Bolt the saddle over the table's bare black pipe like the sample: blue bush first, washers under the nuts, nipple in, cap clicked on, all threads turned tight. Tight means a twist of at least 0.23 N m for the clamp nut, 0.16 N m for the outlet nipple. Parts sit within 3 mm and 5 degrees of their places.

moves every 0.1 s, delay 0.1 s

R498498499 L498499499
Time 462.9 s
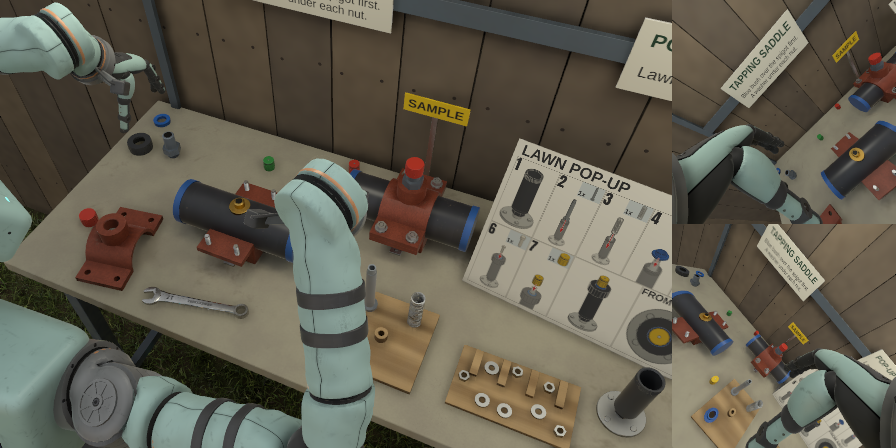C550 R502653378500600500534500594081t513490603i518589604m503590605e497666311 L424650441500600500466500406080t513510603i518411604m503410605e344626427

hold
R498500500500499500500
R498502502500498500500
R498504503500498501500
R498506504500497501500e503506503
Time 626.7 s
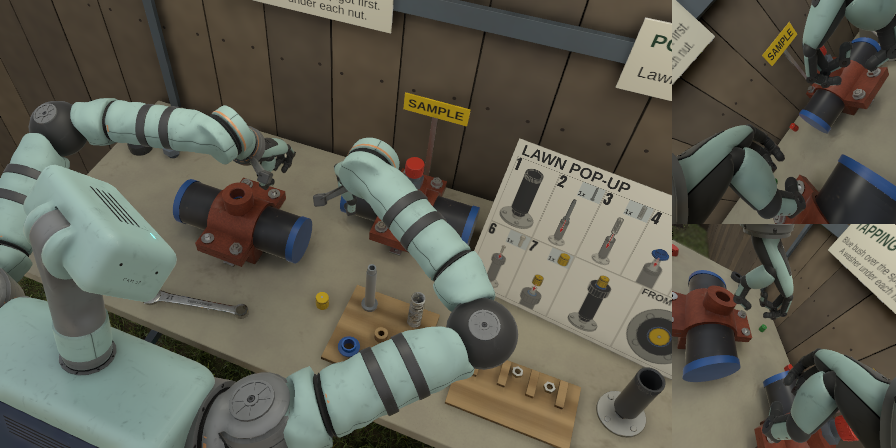C550 R508702435500600500478500598015t514520591i514558592m506537562e554671348 L476704450500600500444500417014t514480591i514442592m506464562e391665440

B487443499
R501499498 B486440499
B486437499
B485434499
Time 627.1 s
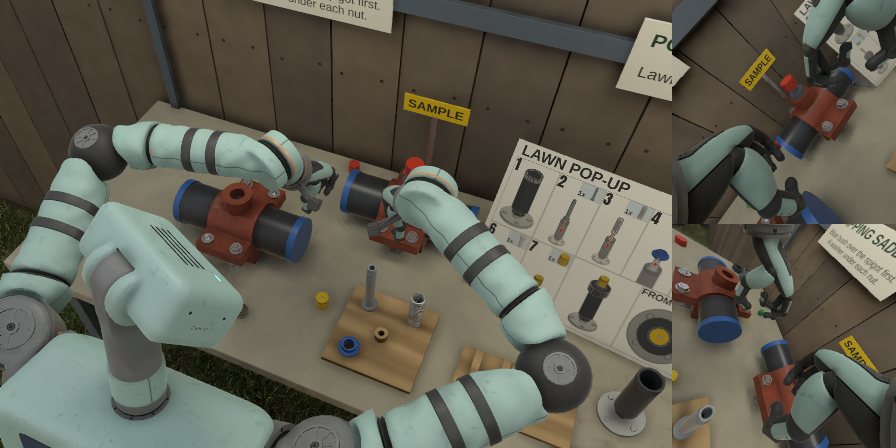C550 R527702422500600500478500598015t514520591i514558592m506537562e570671336 L495704437500600500443500417014t514480591i514442592m506464562e408665428

B484432499
B484432498
B484431498
B484431499
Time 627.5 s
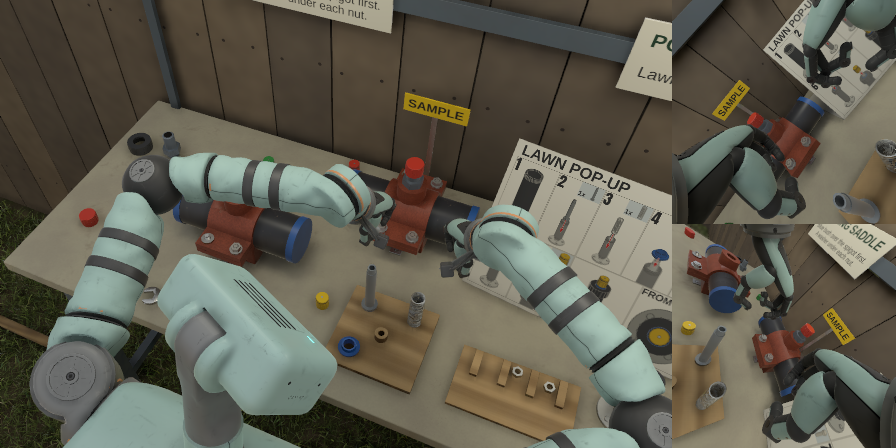C550 R555702401499600500479500598015t514520591i514558592m506537562e601671313 L524703417500600500443500418014t514480591i514442592m506464562e439665406

B485433499
B485436499
R498498501500500499500 B486438499
R498498500 B487442499
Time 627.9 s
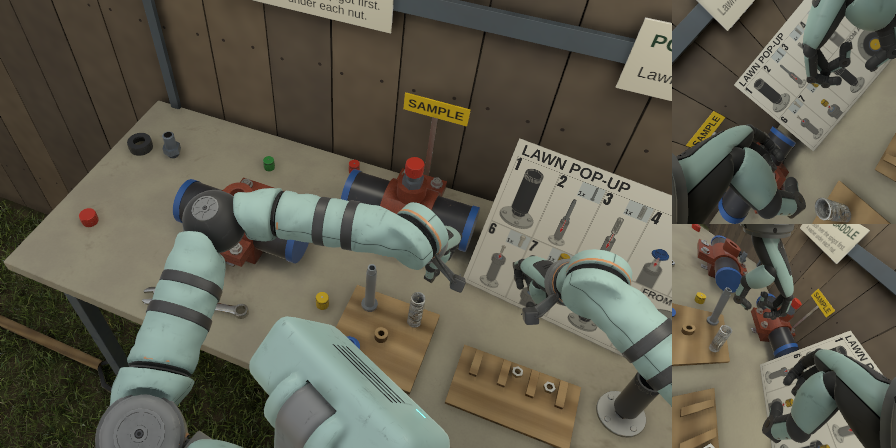C550 R580702383499600500479500598015t514520591i514558592m506537562e625671296 L549704399500600500443500418014t514480591i514442592m506464562e463665389

B487446499
B488450499
B490456499
B492463499
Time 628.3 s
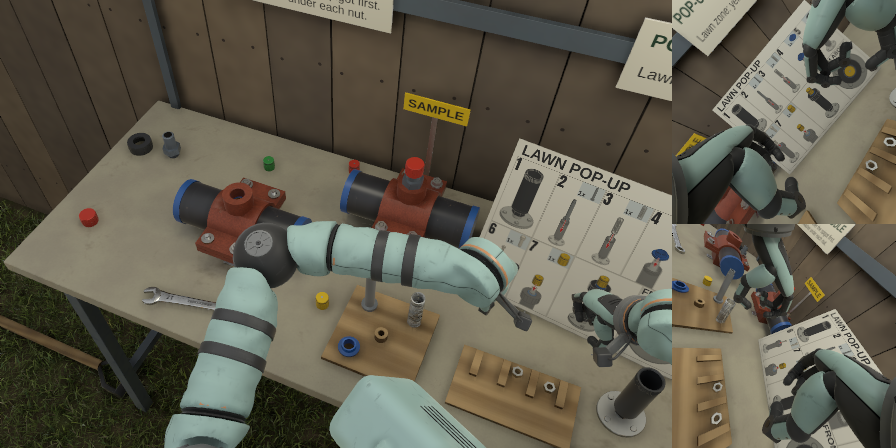C550 R601703369500600500480500598015t514520591i514558592m506537562e643671282 L569704384499600500443500418014t514480591i514442592m506464562e482665376

B493469500
B494476500
R496498500 B496483500
B498490500
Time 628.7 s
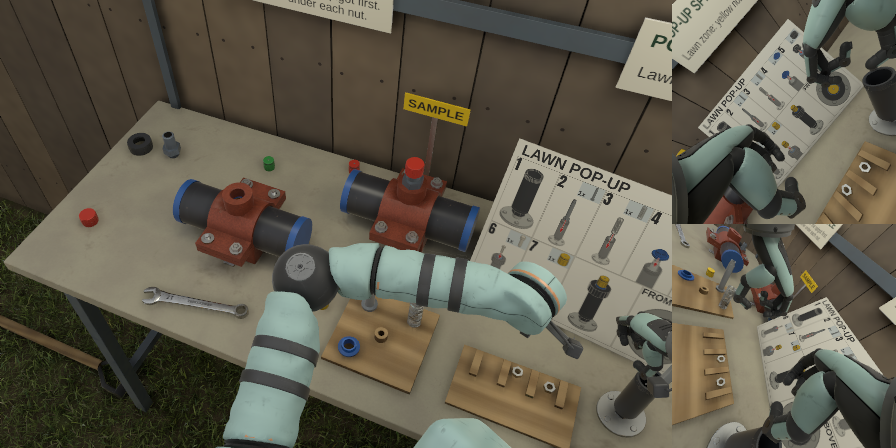C550 R610702361500600500480500598015t514520591i514558592m506537562e652671275 L579703377500600500443500418014t514480591i514442592m506464562e491665369

hold
L498499501
hold
hold
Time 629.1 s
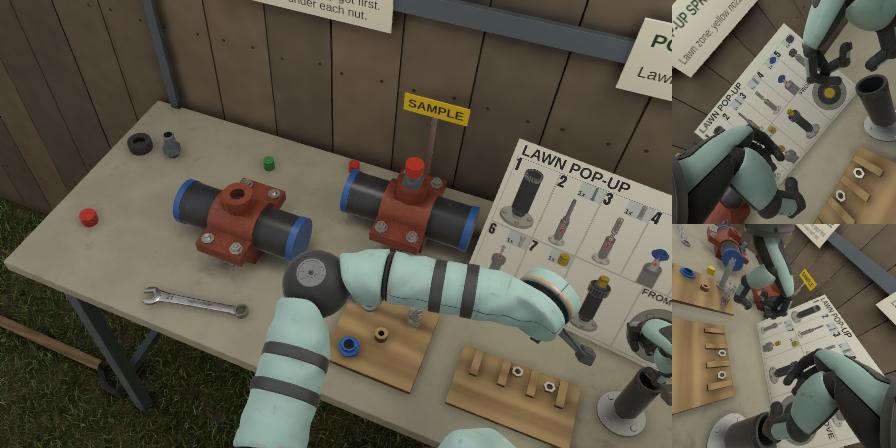C550 R612702360500600500480500598015t514520591i514558592m506537562e653671275 L580704376500600500443500418014t514480591i514442592m506464562e492665368

hold
hold
hold
hold
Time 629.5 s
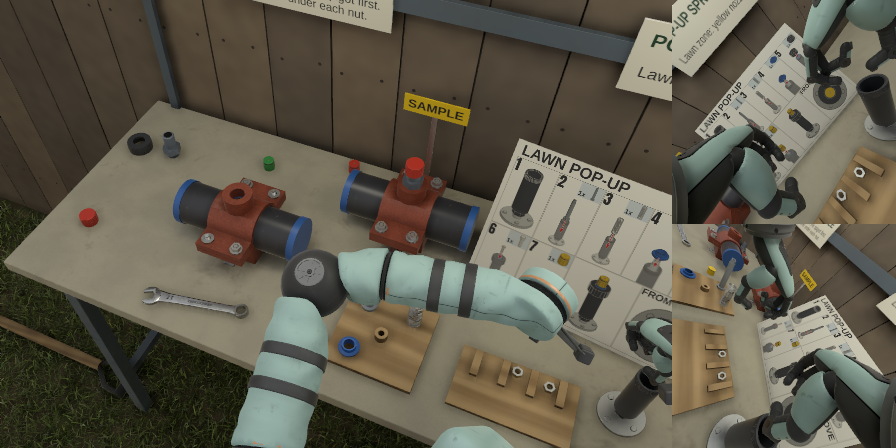C550 R612702360500600500480500598015t514520591i514558592m506537562e653671274 L580703376500600500443500418014t514480591i514442592m506464562e492665368

L498511500
L498525500
L498533501
L498536501
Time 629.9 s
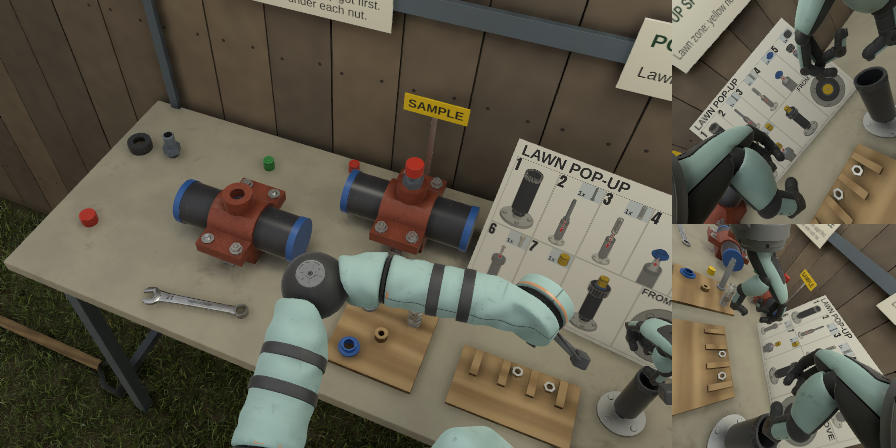C550 R612702360500600500480500598015t514520591i514558592m506537562e653671274 L580711376500600500443500418014t514480591i514442592m506464562e492670370

L497536501500499500500
L497534500
L498530500
L498525500
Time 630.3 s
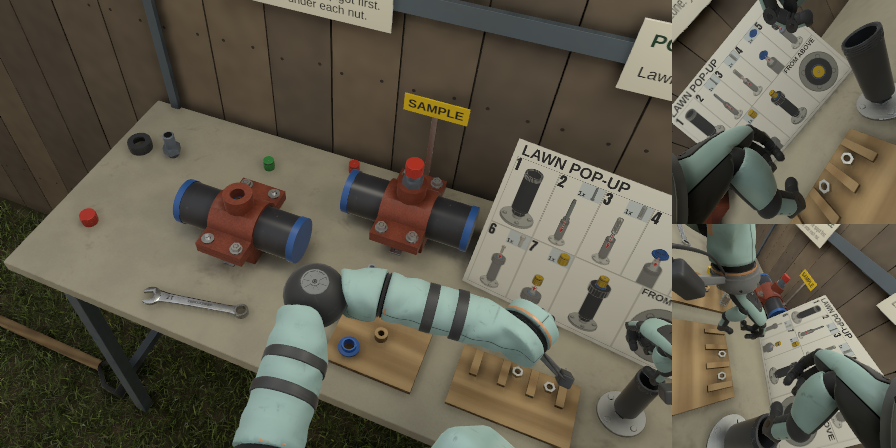C550 R612702360500600500480500598015t514520591i514558592m506537562e653671274 L580727377499600500443500418014t514480591i514442592m506464562e492680371

L498521500
L499516500500500499500
L499508500
hold
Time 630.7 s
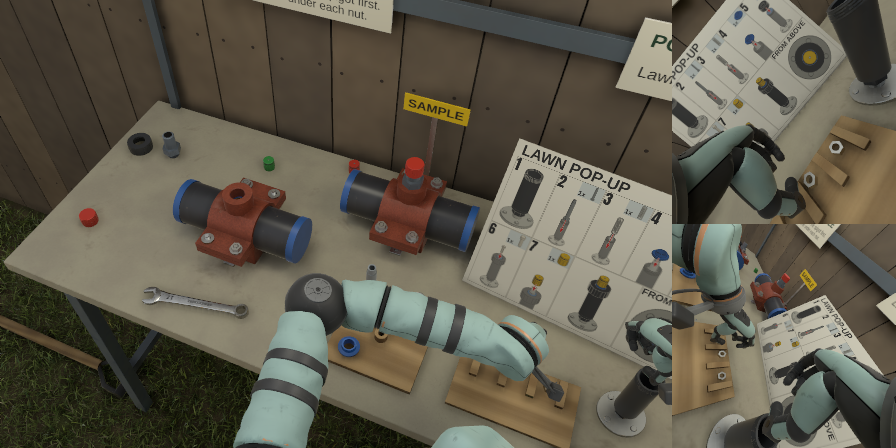C550 R612702360500600500480500598015t514520591i514558592m506537562e653671274 L580736377500600500443500418014t514480591i514442592m506464562e492684371

hold
hold
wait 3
L498506499500499500500
L498514498500498500500
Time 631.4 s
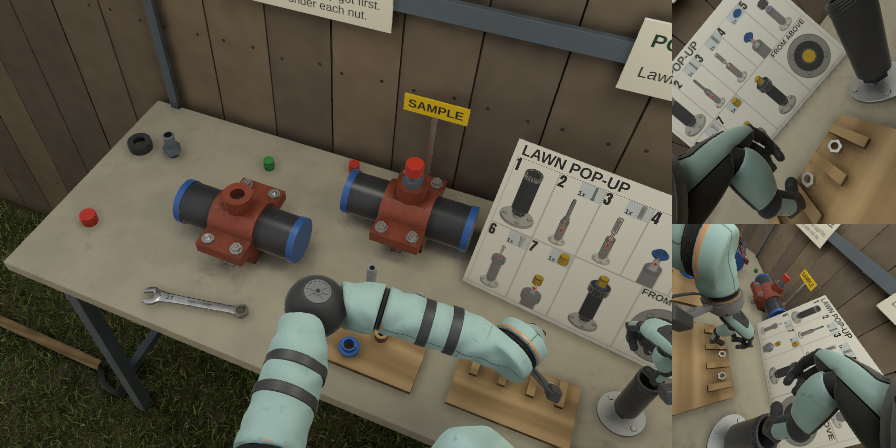C550 R612702360500600500480500598015t514520591i514558592m506537562e653671274 L579737377500600500443500417014t514480591i514442592m506464562e492685371

L499515498500498500500
L499514499
L499512499
L499510499
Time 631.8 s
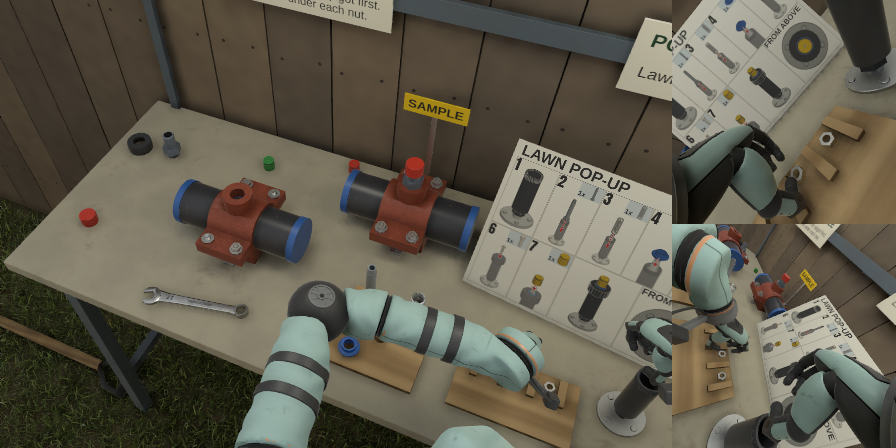C550 R612702360500600500480500598015t514520591i514558592m506537562e653671274 L579744377500600500445500416014t514480591i514442592m506464562e493689371

L499508499
L499506500
hold
hold
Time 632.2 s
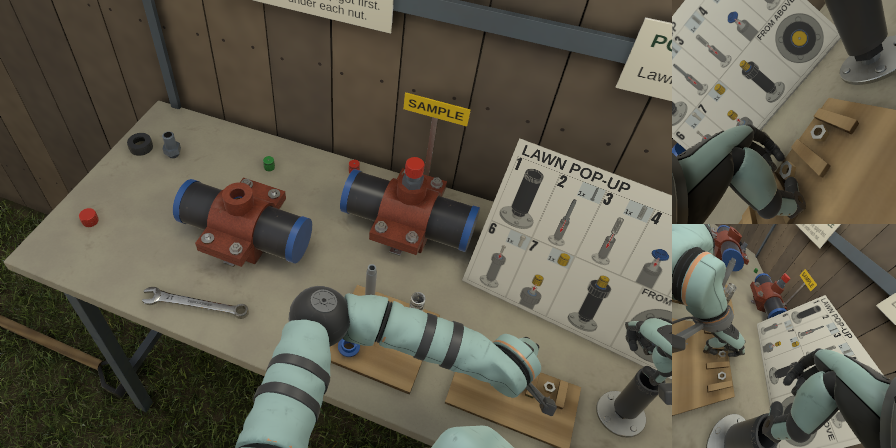C550 R612702360500600500480500598015t514520591i514558592m506537562e653671274 L580747377500600500445500416014t514480591i514442592m506464562e493691371

L498499499i500499500
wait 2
Lt500497500i500503500
Lt501495500i501505500
hold
Li500505500
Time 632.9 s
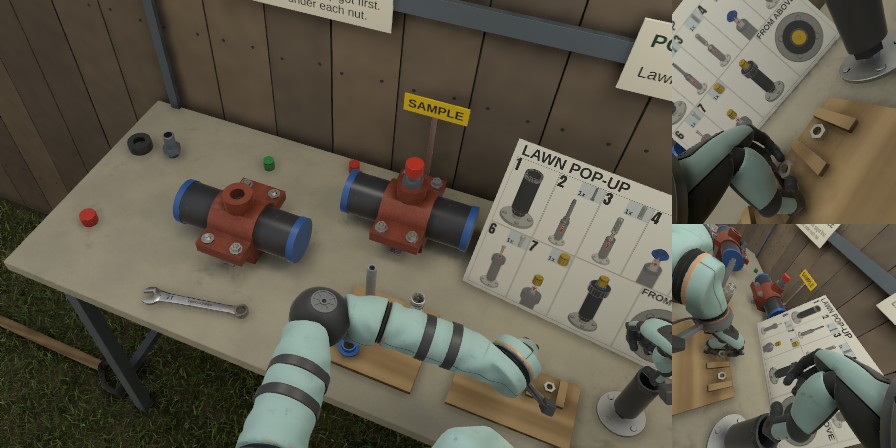C550 R612702360500600500480500598015t514520591i514558592m506537562e653671274 L579748377500600500445500416010t515477591i515445591m506464562e493691371

Li500505500
Li500503500
Lt499500499i500501499
Lt500496498i501504498m500500498
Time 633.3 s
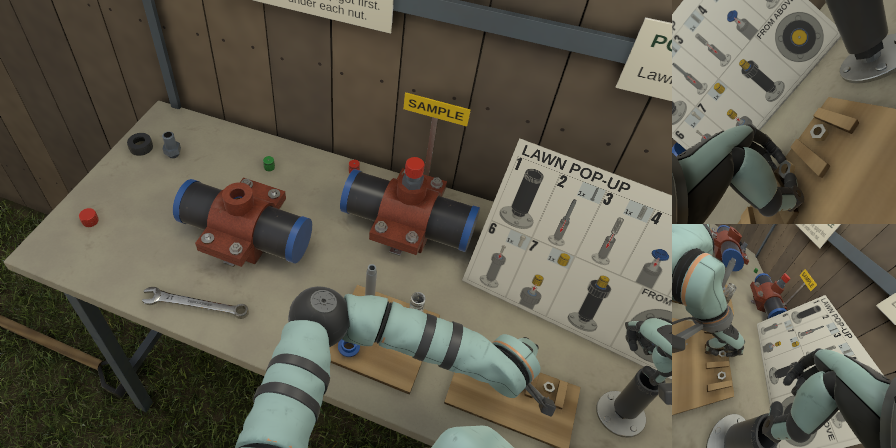C550 R612702360500600500480500598015t514520591i514558592m506537562e653671274 L579747377500600500445500416007t515476591i515448592m506464562e493691371

Lt500494497i501506497m500500497
hold
Lt500493497i501508497m500500497
Lm500500497
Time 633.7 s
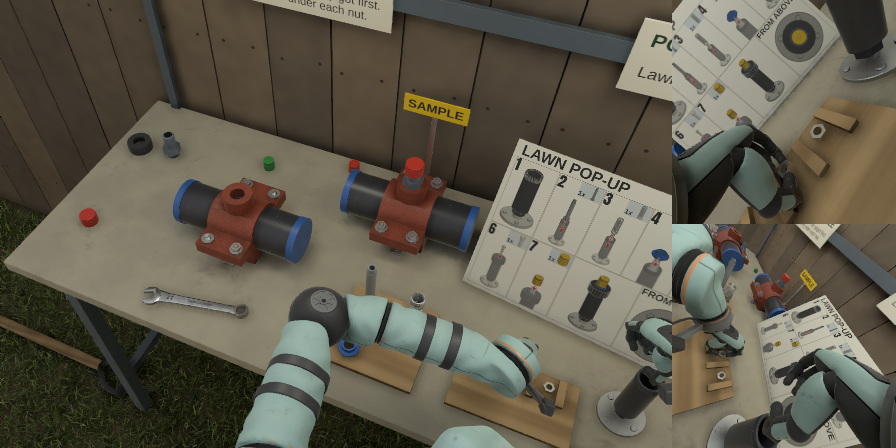C550 R612702360500600500480500598015t514520591i514558592m506537562e653671274 L579748377500600500445500416006t515475590i515448591m506464559e493691371

L499497500t501493498
L499496500m500500497
L499496499
L499495499
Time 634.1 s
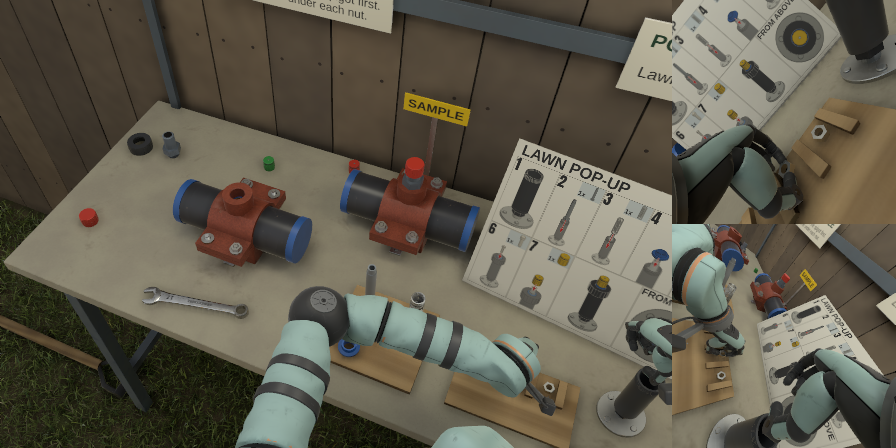C550 R612702360500600500480500598015t514520591i514558592m506537562e653671274 L579747377500600500445500416005t515475590i515449592m506464556e493691371

L499494499t500493497m500500498
L499492499
R498500500500501500500 L498489500
R492511503500507500500 L492482503500505500500m500499499
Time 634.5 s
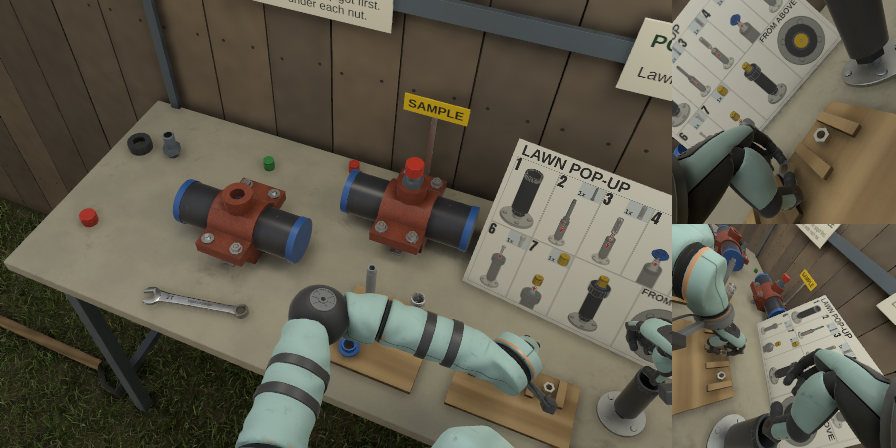C550 R612702360500600500480500598015t514520591i514558592m506537562e653671274 L579745377500600500445500416005t515474590i515449592m506464554e493689371

R484524506500513500500 L485474505500510500500
R478533510500518500500 L480467508500513500500
R476537511500521499500 L478463509500515500500
R476537511501521499500 L478464509499514500500
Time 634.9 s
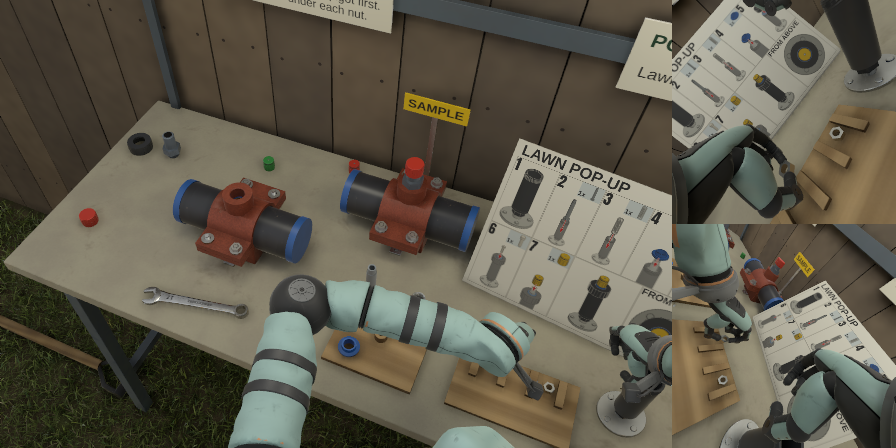C550 R605714363500600499501501600015t514520591i514558592m506537562e650674284 L573733380500600500433500426006t515474590i515449592m506463553e481683373

R478535510501520500500 L480466508499513500500
R481531508500517500500 L483470507500512500500
R484527507500515500500 L485474506500511500500
R486522506501513500500 L487478504500509501500
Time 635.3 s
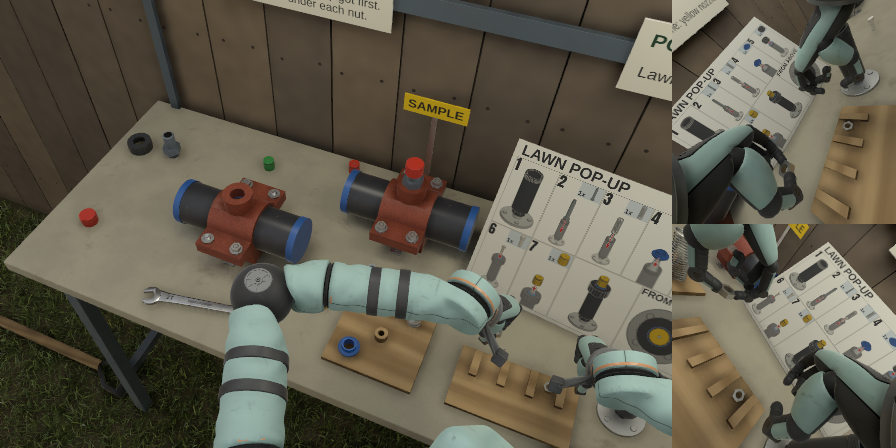C550 R596730368500600499529500596015t514520591i514558592m506537562e644679296 L565719383500600500420500440006t515474590i515449592m506463553e470678372

R489516504501510500500 L490482503500507500500
R494508502 L495489501
R498502500500502500500 L498495500500501500500
hold
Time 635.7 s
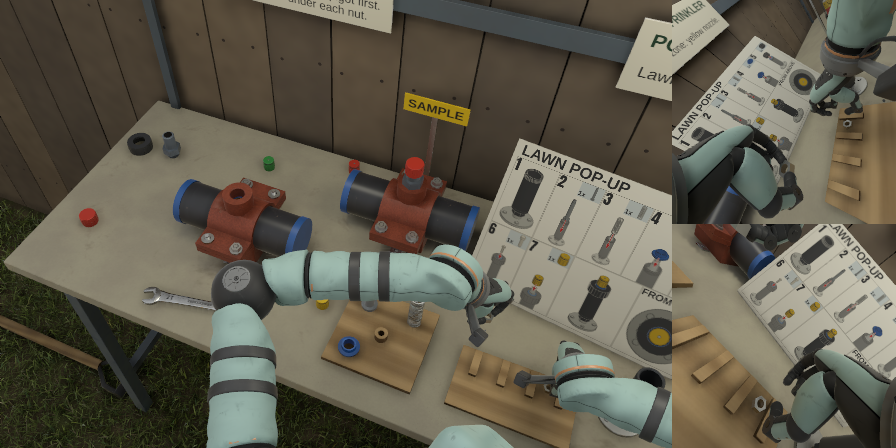C550 R592736370500600500540500591015t514520591i514558592m506537562e640682301 L561713385500600500415500447006t515474590i515449592m506463553e467676372

hold
hold
hold
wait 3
R500498498 L501499499
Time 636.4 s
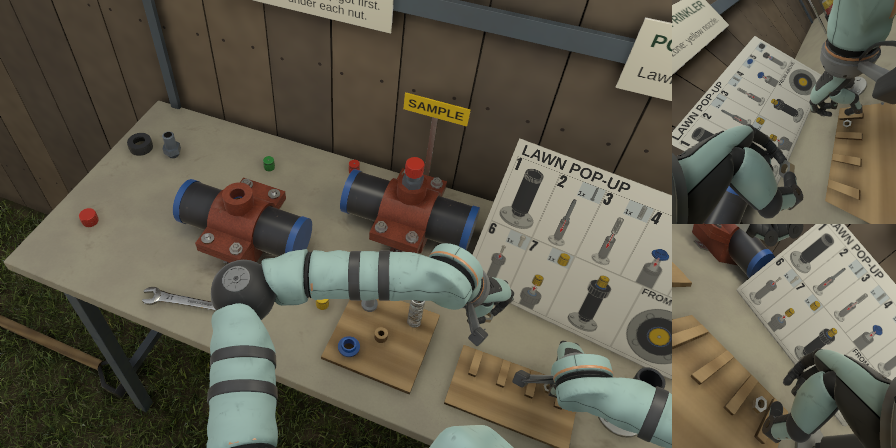C550 R592736370500600500541500591015t514520591i514558592m506537562e640682301 L561714385500600500415500448006t515474590i515449592m506463553e467676372

R501499498 Li502508495m500499500
hold
hold
hold
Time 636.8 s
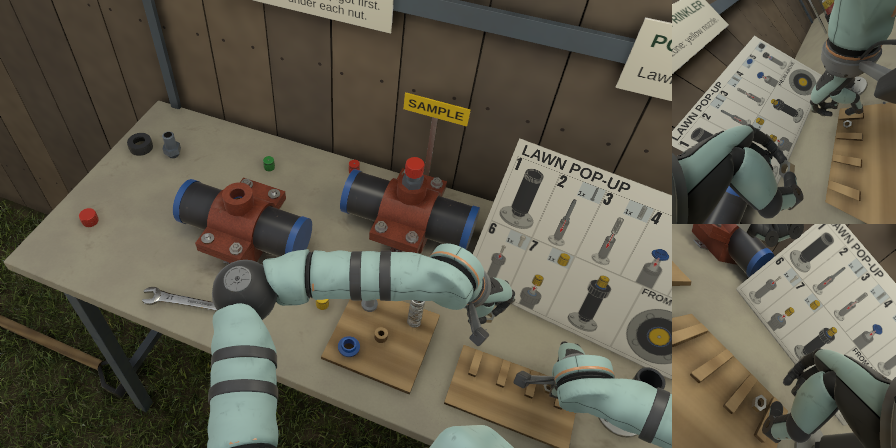C550 R593737370500600500541500591015t514520591i514558592m506537562e640682300 L562714385500600500415500448006t515475590i516449592m506462553e467676372

R499505499500497500500
R499512498500495500500
R499515498500496500500
R499514498501498500500
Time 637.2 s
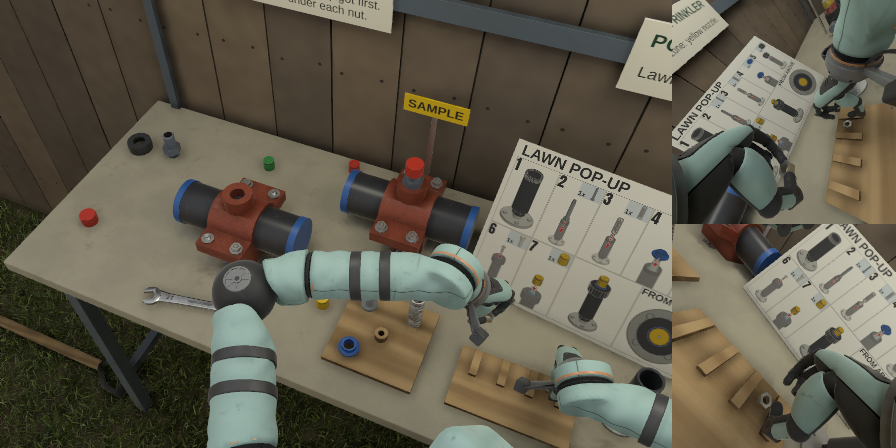C550 R593741369500600500536500593015t514520591i514558592m506537562e641685300 L562714385500600500415500448006t515475590i516449592m506462553e467676372

R499512499
R499510499
R500507499
R500505499
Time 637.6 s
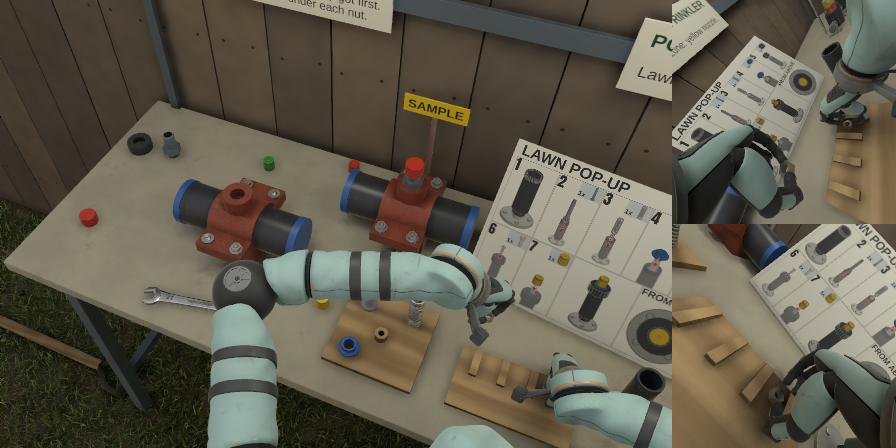C550 R593746369500600500536499593015t514520591i514558592m506537562e641689300 L562714385500600500415500448006t515475590i516449591m506462553e467676372

R499503499
hold
hold
Ri500501500
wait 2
R500498499t501505500i501495500
hold
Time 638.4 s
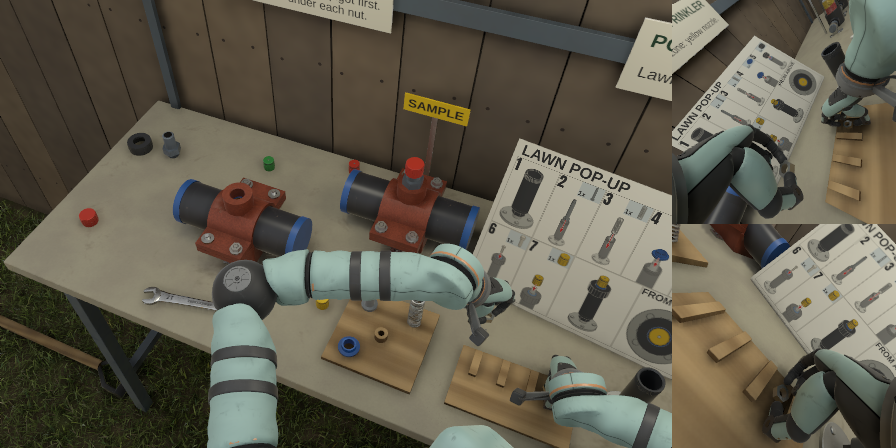C550 R592747369500600500536499593015t514520591i514559592m506537562e641689300 L562714385500600500415500448006t515475590i516449591m506462553e467676372

Ri501495500
Ri500495500
Rt500502500i500495500
Rt500498500i500499500
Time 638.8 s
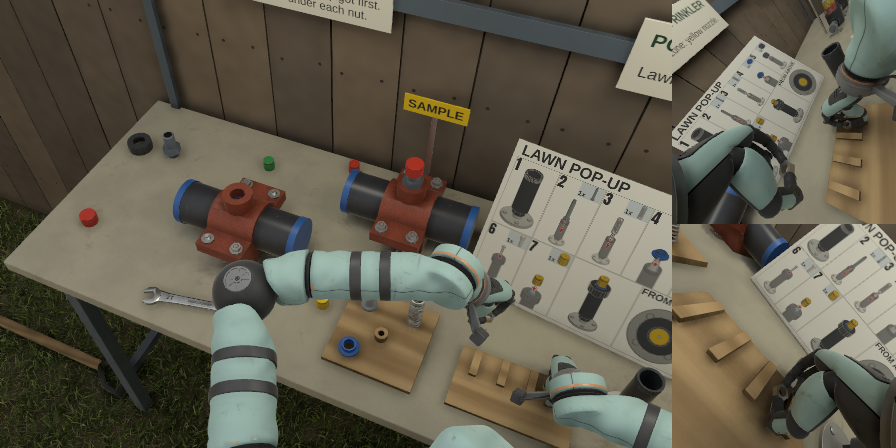C550 R592747369500600500536499593007t515525591i515552592m506537562e641689300 L562714385500600500415500448006t515475590i516449591m506462553e467676372

Rt500501498i501498498
Rt500504497i501495497m500500497
Rt501507497i501494497
hold
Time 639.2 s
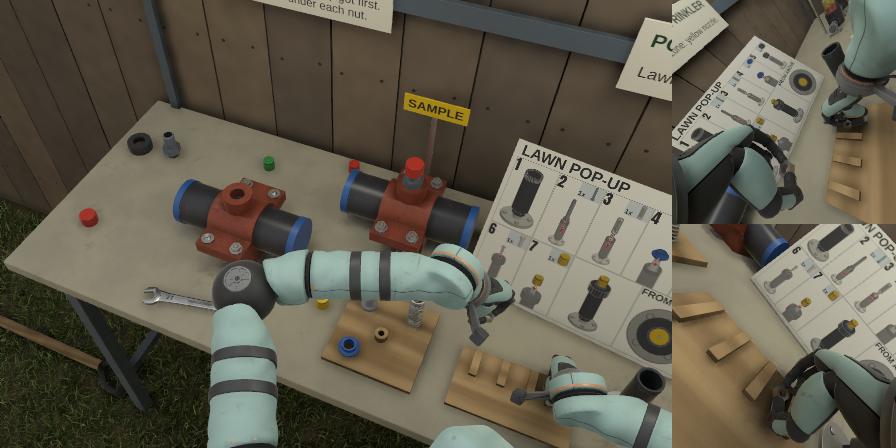C550 R593747369500600500536499593006t514525590i515551591m506537560e641689300 L562714385500600500415500448006t515475590i516449591m506462553e467676372

Rt501507497i501493497m500500497 L498497493500505500500
L497495483500513500500t501494498
Ri501492497m500500497 L495493474500520500500
R499497499m500500497 L494492467500526500500
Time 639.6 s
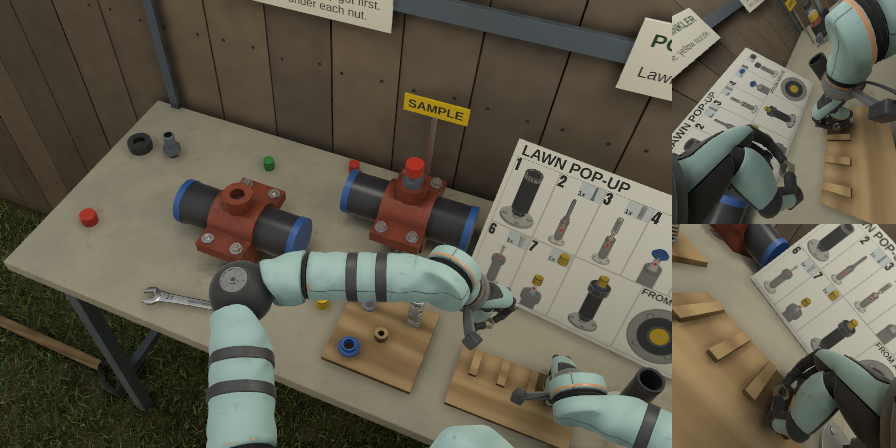C550 R592747369500600500536500593006t515525590i515551591m506537557e641689300 L561712379500600500407500463006t516475590i516449591m506462553e465677372

L493491465500529500500
R500496499 L493491465500529500500
R500496499m500501498 L494492466499527501500
R500495499 L494493469499525501500
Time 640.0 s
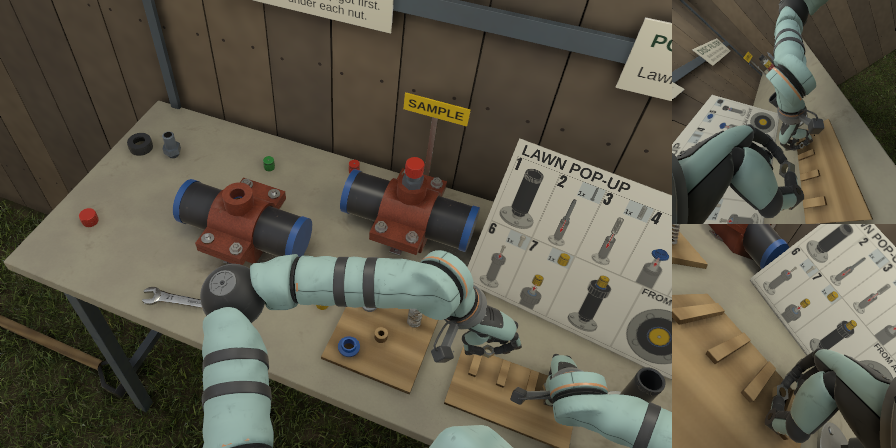C550 R592746369500600501536499593006t515525590i515551592m506537554e641689300 L558709364500600501400500505006t516475590i516449591m506462553e463679372

R500493499 L495493473499521500500
R499491498 L496494477499518500500
R498487501500494500500 L497496484500513500500
R497483505500484500500
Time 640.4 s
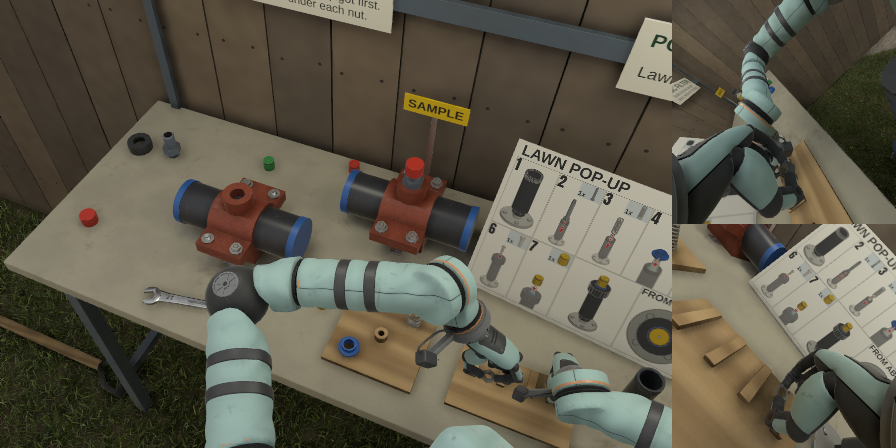C550 R592743370500600501532499595006t515525590i515551592m506538553e642687299 L557707354500600500405500531006t516475590i516449591m506462553e465680372

R497478508500475500500 L499498498
R496474510500469500500
R495472511500466500500
R495471511500466500500
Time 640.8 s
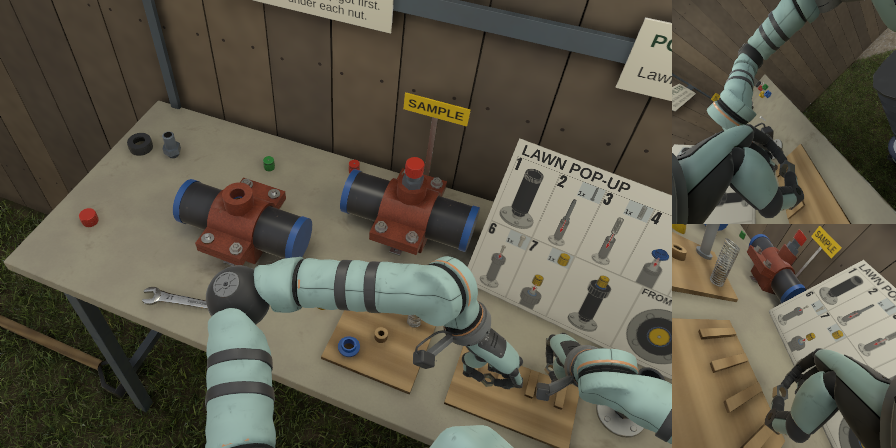C550 R590733374500600500489500599006t515525590i515551592m506538553e644684296 L556707354500600500405500532006t516475590i516449591m506462553e465680372

R495471511500465500500
R495471511500465500500
R495471511501465500500
R495472511501465500500
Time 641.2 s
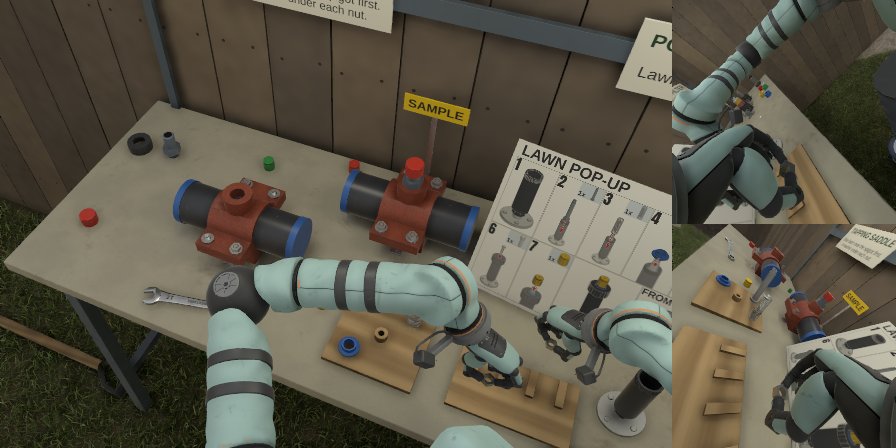C550 R588721379500600500441500581006t515525590i515551592m506538553e641683299 L556707354500600500405500532006t516475590i516449591m506462553e465680372

R494474510500467500500
R494476508500471500500
R496483505501480500500
R498492501501491500500
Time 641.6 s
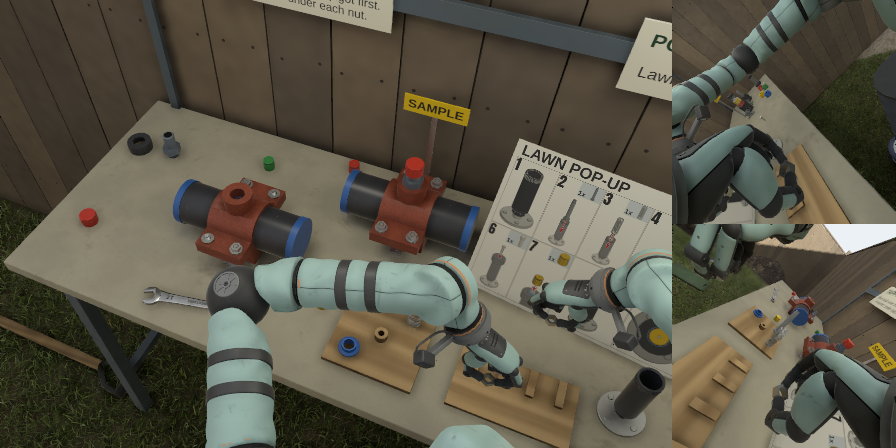C550 R586711384499600500413499550006t515525590i515551592m506538553e634682307 L556707354500600500405500532006t516475590i516449591m506462553e465680372

R499497499
hold
hold
hold
B500502500
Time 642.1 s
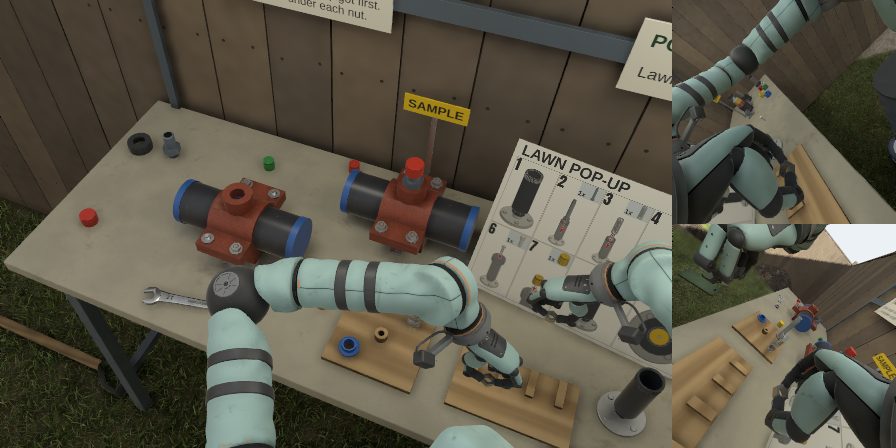C550 R586711384499600501412499548006t515525590i515551592m506538553e633682308 L556707354500600500405500532006t516475590i516449591m506462553e465680372

B501507500
B503514500
B505521500
Rt500507498i502492496 B507528500
